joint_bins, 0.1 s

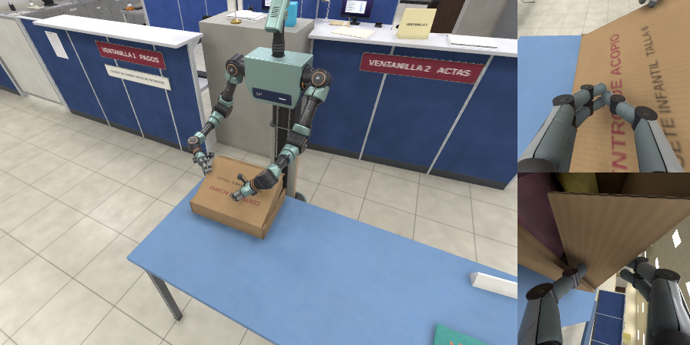R joints -6 23 85 104 -56 -97, 505 -203 139, 56 79 -24, 9 23 97, 47, tips 0 -33 145, 12 31 147, -12 31 146. L joints 30 -6 66 40 -88 3, 594 22 156, 9 -71 -70, -99 -2 -10, 0, tips 0 5 144, 12 -4 146, -12 -4 146. Torso joints 829. Base. Camera 1334 559 1122, -65 -35 -67, -46 89 -2

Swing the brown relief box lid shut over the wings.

128 128 128 128 128 128 89 128 128 128 128 128 127 128 128 128 131 126 121 126 130 129 0 128 128 128 128 128 128 128 128 128 128 128 128 128
